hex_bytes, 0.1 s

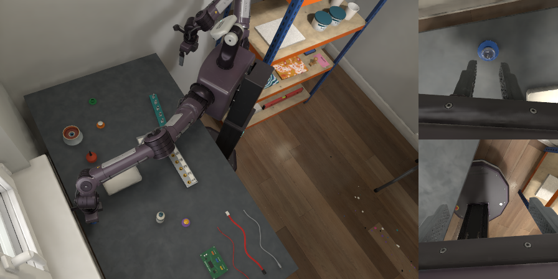R 118 1303 1196, 0 100 0, 48 0 88, 110. L -240 1410 362, -5 100 -1, -30 0 96, 31. Base. Camera 1489, 16 87 47, 98 -18 0

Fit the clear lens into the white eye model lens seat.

80080080080080080000080A7FF866800800800B88800800800
